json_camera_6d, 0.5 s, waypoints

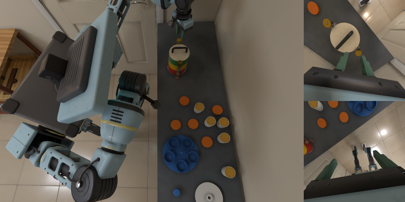R -46 15 691, 6 35 94, -37 88 -30, 110. L 156 -364 865, 7 34 94, -52 -79 32, 37. Base. Camera 943, -6 -35 -94
{"right": {"position": [-0.046, 0.015, 0.691], "rotation": [0.929, 0.325, -0.180, -0.366, 0.880, -0.302], "gripper": 0.110}, "left": {"position": [0.156, -0.364, 0.865], "rotation": [-0.854, 0.506, -0.124, -0.516, -0.793, 0.324], "gripper": 0.037}, "base": [0.000, 0.000, 0.000]}

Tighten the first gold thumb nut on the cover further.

{"right": {"position": [-0.046, 0.015, 0.691], "rotation": [0.929, 0.324, -0.180, -0.366, 0.880, -0.302], "gripper": 0.110}, "left": {"position": [0.156, -0.339, 0.842], "rotation": [0.033, 0.941, -0.338, -0.998, 0.050, 0.040], "gripper": 0.037}, "base": [0.000, 0.000, 0.000]}
